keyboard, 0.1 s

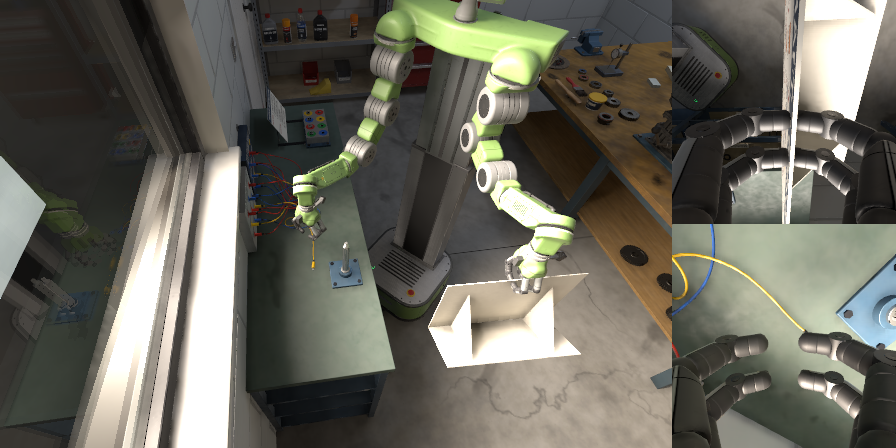R -109 1116 858, 0 100 0, 77 0 -64, 23, tips 18 -20 131, 18 20 131, -18 20 131, -18 -19 131. L 529 956 546, 0 100 -1, 9 -1 -100, 0, tips 18 13 129, 18 -2 128, -18 -2 129, -18 13 129. Base. Camera 1250, -1 78 63, 100 1 0

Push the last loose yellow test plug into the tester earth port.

R> d2 f7 s9 q5 x1
